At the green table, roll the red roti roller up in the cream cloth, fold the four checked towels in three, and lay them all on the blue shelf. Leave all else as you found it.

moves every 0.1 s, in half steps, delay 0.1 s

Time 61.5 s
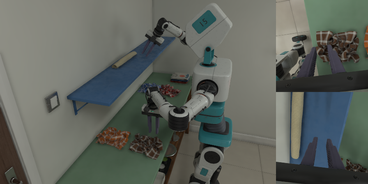C526 R510619655451585519579552470025e591599685 L516701526500600500407500536031e539631454

R553526442496500490500e514476493 L499506497
R547540440496500490500e500490494 L499508497
R542556437495500487500e486502492 L499508497
R536568435495500487500e478508491 L499508497
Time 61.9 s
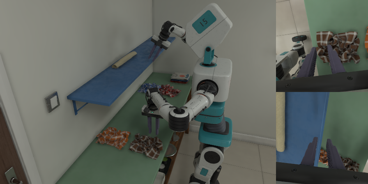C526 R521627642457589517583546468025e593596685 L516702525500600500407500536031e539632454

R533576432495500487500e472512488 L499510497
R529580432495500487500e466514483 L501510498
R524584432495498487500e463516480 L499510497
R519582434495498487500e460518477 L499512497
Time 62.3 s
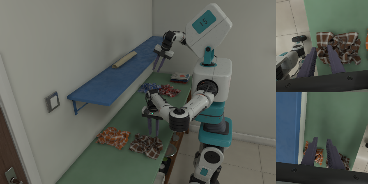C526 R527643627466593514587537466025e587598682 L516705525500600500407500536031e539632454

R517578435495500487500e457520473 L499514497
R513574438494500489500e458520471 L499516497
R511572439496500490500 L499516497
R508572440496500490500 L501518498
